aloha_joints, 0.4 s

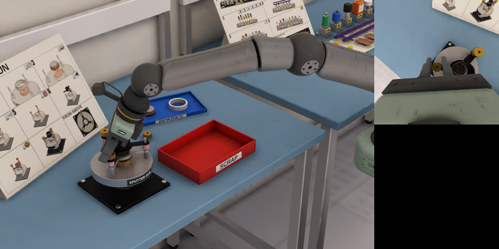R joints 18 59 -19 41 8 53 18, 757 -374 999, 35 -35 -87, -71 -70 0, 26. Torso joints 494. Base. Camera 1445 669 1810, -58 -63 -51, -73 68 -2
[0.318, 1.029, -0.334, 0.722, 0.132, 0.919, 0.318, 0.24, 0.494, 0.000, 0.000, 0.000]

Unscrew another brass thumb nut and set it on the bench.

[0.267, 0.928, -0.344, 0.922, 0.120, 0.824, 0.324, 0.24, 0.494, 0.000, 0.000, 0.000]
